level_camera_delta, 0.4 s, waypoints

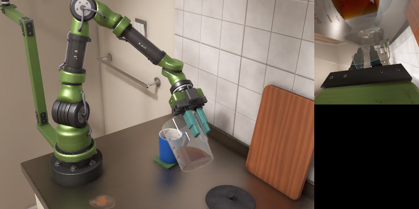R 122 488 855, 35 58 -74, 91 0 43, 22. Camera 698, 0 43 90, 100 0 0

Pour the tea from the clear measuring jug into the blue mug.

R494483512487500494478
